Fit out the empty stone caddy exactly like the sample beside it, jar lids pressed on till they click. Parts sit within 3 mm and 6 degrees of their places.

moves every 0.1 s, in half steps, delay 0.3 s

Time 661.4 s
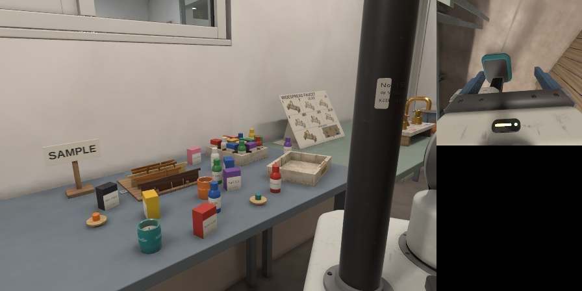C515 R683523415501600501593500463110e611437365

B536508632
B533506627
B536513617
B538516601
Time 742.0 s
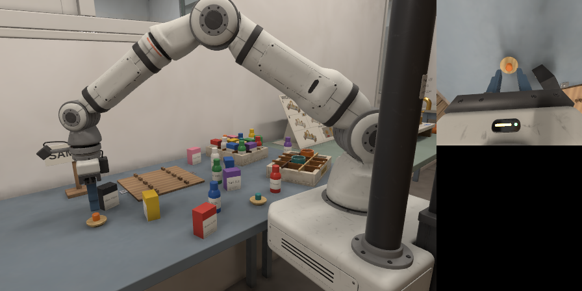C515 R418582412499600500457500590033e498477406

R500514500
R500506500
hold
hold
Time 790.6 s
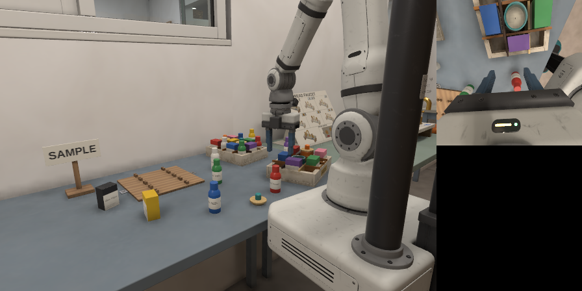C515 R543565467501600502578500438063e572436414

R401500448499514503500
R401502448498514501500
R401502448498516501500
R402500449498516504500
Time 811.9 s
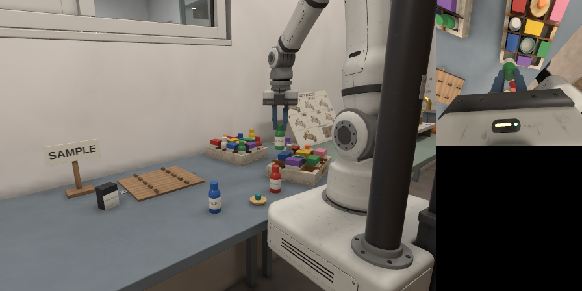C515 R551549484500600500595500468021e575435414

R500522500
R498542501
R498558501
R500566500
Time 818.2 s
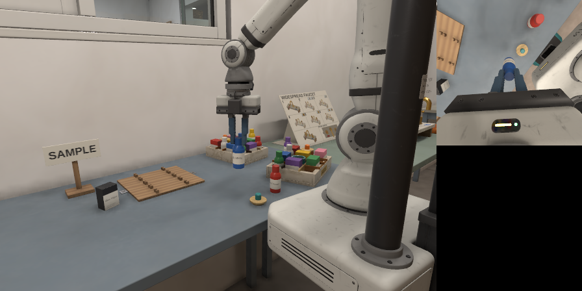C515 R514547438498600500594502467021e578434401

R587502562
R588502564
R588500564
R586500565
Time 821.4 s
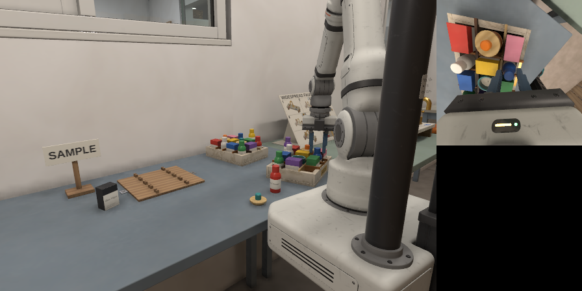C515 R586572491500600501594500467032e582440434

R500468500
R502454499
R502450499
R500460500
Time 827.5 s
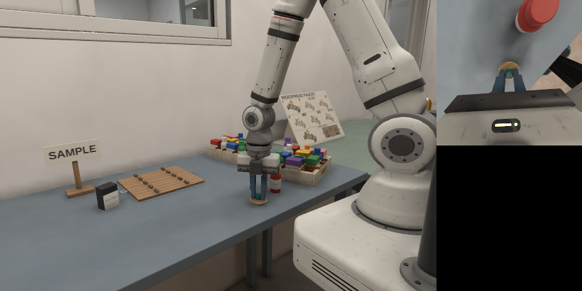C515 R525588434499600500594501467017e555445411

R501478502
R502452503
R512426512
R521410523
R532410541
R543422556
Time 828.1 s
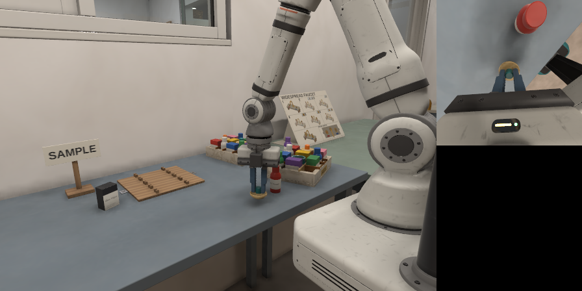C515 R526579436499600500594501467017e563441405

R554440566
R560454576
R566472582
R568486585
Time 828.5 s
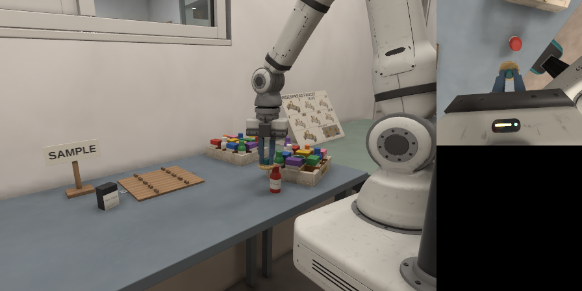C515 R535562447499600500594501467017e577436398

R569496587
R571500586
R571502586
R569504584
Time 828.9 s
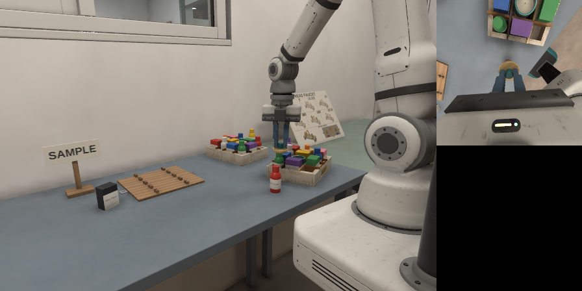C515 R550558464499600500594501467017e580437403

R563508577
R552512567
R532522541
R512530516
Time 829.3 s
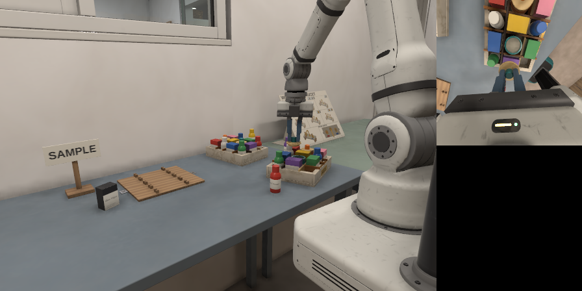C515 R563558480499600500594501467017e582439411

R501520502
R500506500
hold
hold
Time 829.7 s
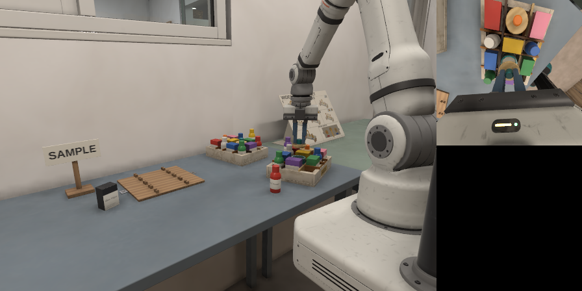C515 R569563487500600500594500467017e582442420

R501514502
R501528502
R501536502
R501534502
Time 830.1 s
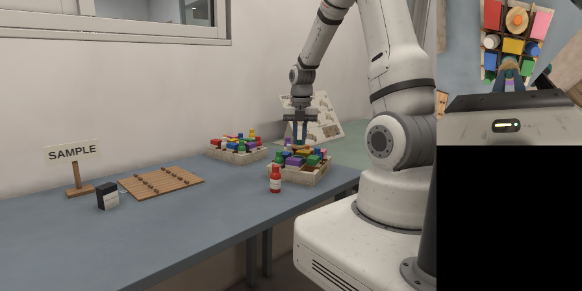C515 R569564487500600500594500467017e582442421

R502530499
R500522500
R499516498
R499514498
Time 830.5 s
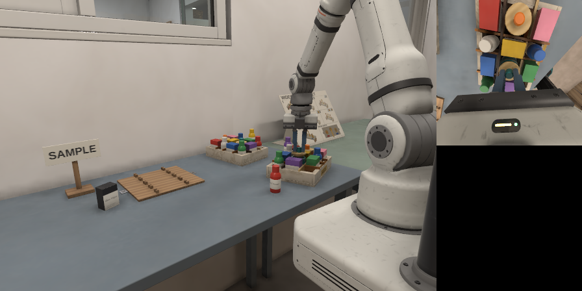C515 R569571488500600500594500467017e581444426

R503516501
R501518502
R503518501
R503514501
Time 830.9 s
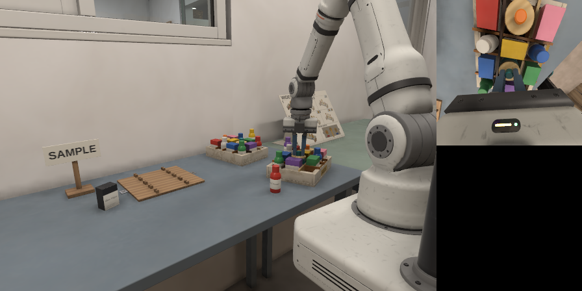C515 R569573488499600501594501467017e581445428

hold
hold
R501506502
R501500502499500498511
hold
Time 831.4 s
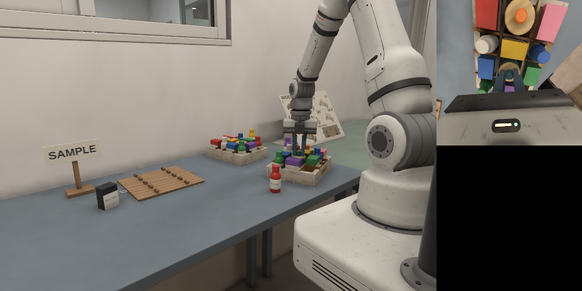C515 R569574488499600501594501467017e581445428

R502500499
hold
hold
hold
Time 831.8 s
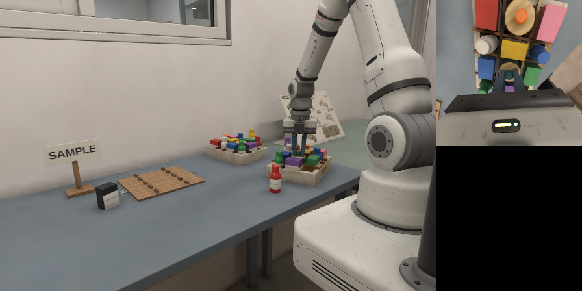C515 R569574488500600500594500467022e581445428

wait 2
R500480500
R498462497500500500509
R488446484
R473442467
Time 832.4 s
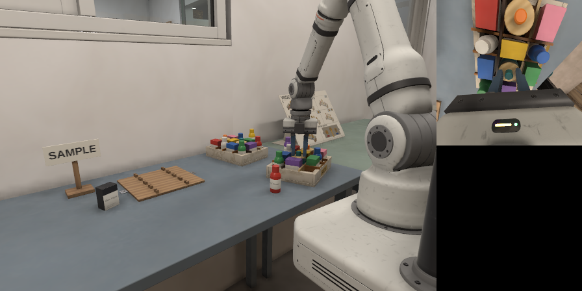C515 R569572488500600500594500467028e581445427

R456458447
R447482432
R441496426
R440498424
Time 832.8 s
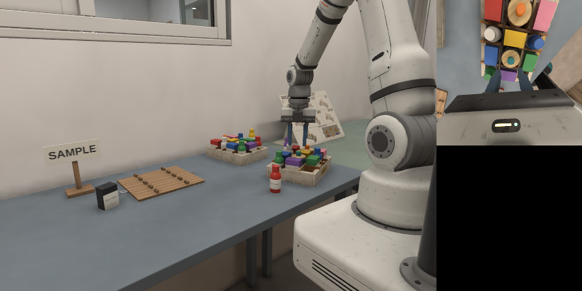C515 R563561481500600501594500467037e581440415

R440500424
R442500427
R449500435
R458502446
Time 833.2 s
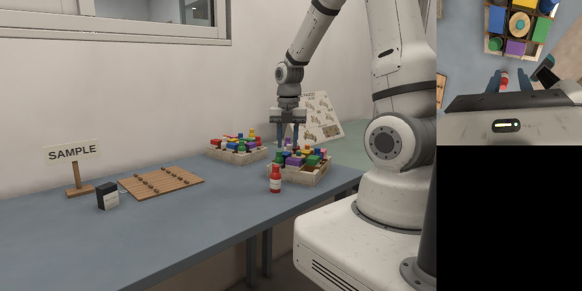C515 R552561466500600501594500467037e580438407

R476512468
R491520489
R498516501
hold
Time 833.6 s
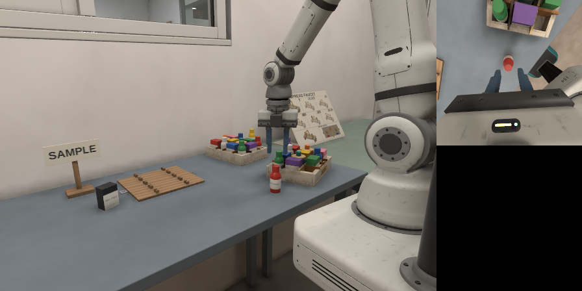C515 R542561454500600501594500467037e579436400

R500500500
hold
R500504500
R500516500
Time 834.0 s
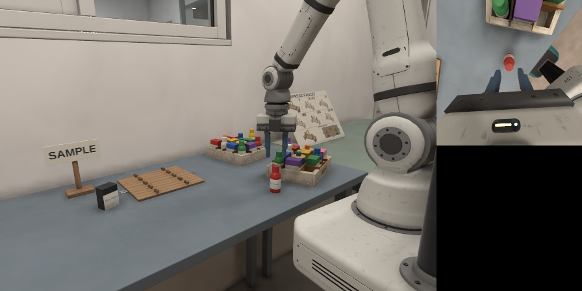C515 R541564453500600500594500467037e577437402

R500528500
R501536502
R501536502
R502532499
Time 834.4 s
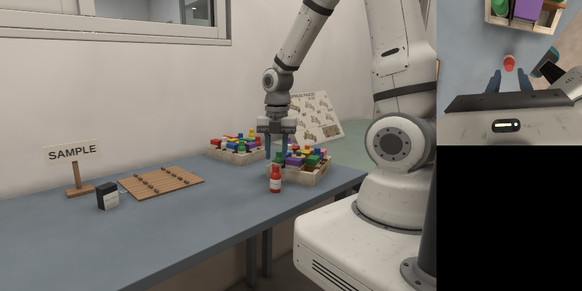C515 R541567453500600500594500467037e575438404

R501524497500500500463
R500514500
hold
R500502500
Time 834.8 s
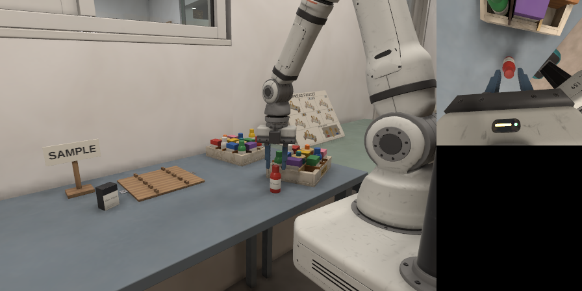C515 R542574453500600500594500467037e572439409

hold
hold
R500500500
hold
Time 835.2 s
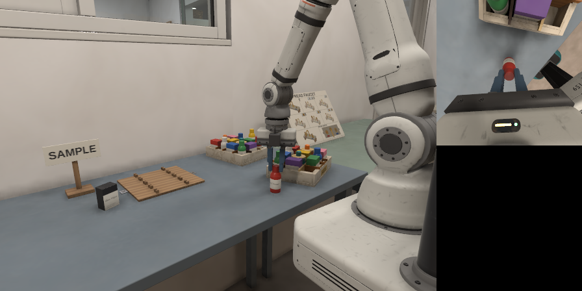C515 R542575453500600500594500467021e571440410

hold
R500482500
R501460502
R507434503
R513416506
R524410513
R537416519
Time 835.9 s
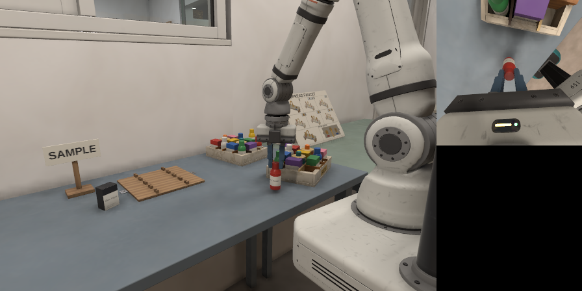C515 R542569454500600500594500467021e576438404

R555434530
R569454538
R578476544
R581492545
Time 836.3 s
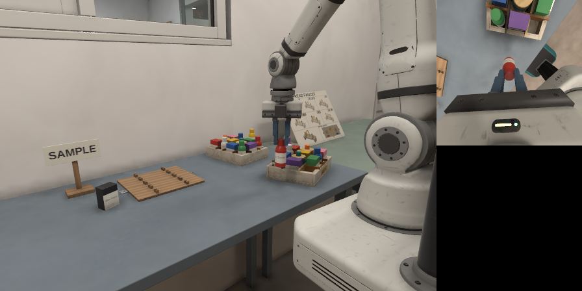C515 R547552456499600500594501467021e584435394

R576500541
R565504533
R538512521
R514520508
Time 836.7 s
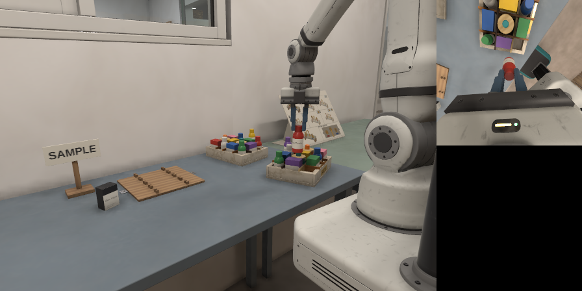C515 R565546466499600500594501467021e587435393

R501516502
R500506500
hold
hold
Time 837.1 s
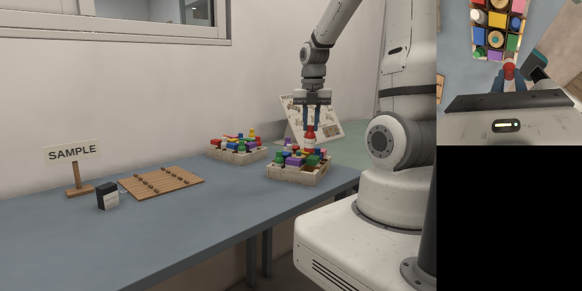C515 R572548470500600500594500467021e587435396

R500522500
R502544499
R500562500
R500568500502500499500
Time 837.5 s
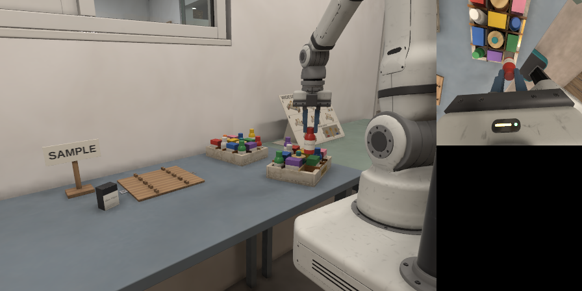C515 R572550469500600500594500467021e587435398

R500568500
R500562500
R500546500
R500528500500500500511
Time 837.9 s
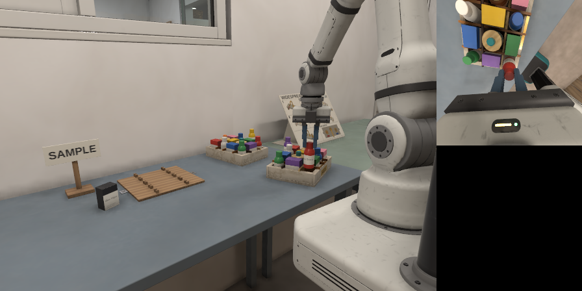C515 R572565470501600501594500467021e585438408

R501512497
hold
R500500500
hold
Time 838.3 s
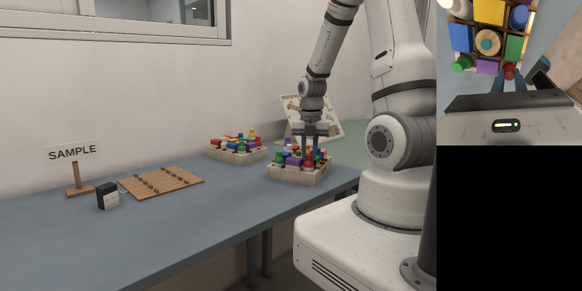C515 R572572469501600500594500467023e583440415

hold
hold
R500482500
R500462500500500500540
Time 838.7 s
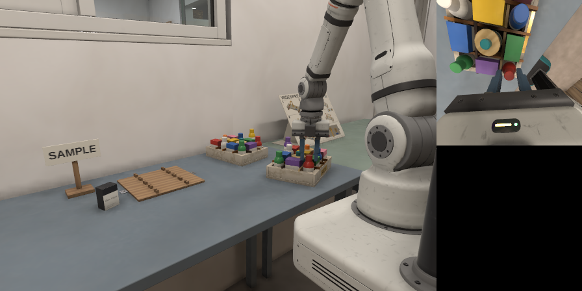C515 R572572470501600500594500467032e583440415

R502438499500500500540
R502422499500500500540
R501414497500500500540
R500414493500500500538
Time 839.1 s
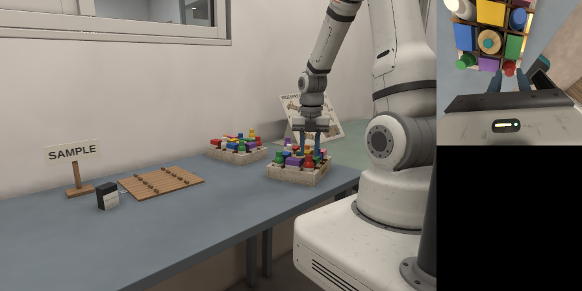C515 R572567469501600500594500467032e584439411

R502424487
R504442484
R505468478
R505490478
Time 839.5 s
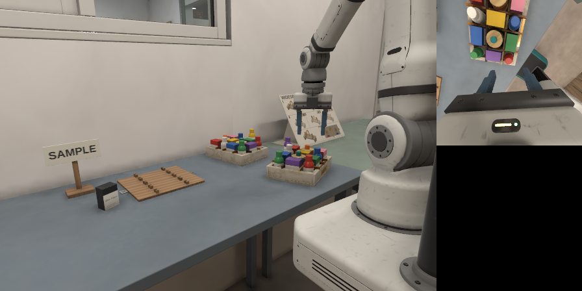C515 R572548468501600501594500467065e587435397

R502500485
hold
R500500500
hold
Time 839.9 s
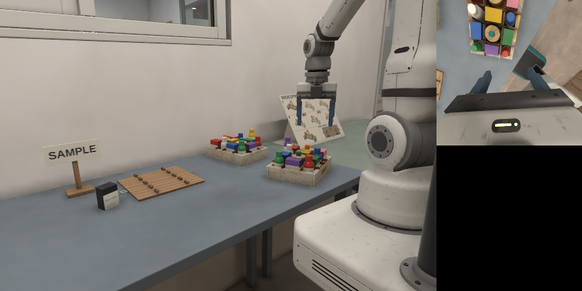C515 R573542464501600501594500467080e589434387

hold
hold
hold
hold
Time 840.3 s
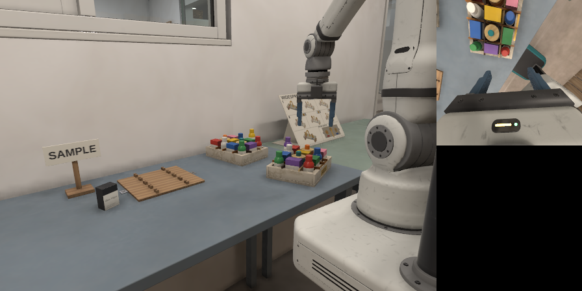C515 R573542464501600501594500467080e589434387

hold
hold
hold
hold
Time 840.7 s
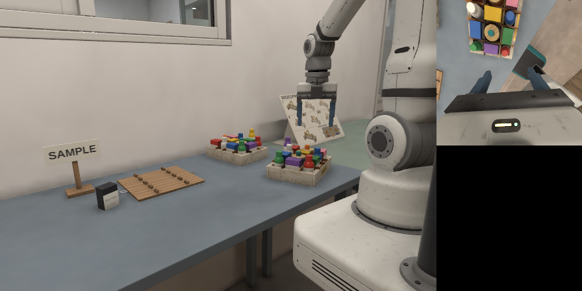C515 R573542464501600501594500467080e589434387

done
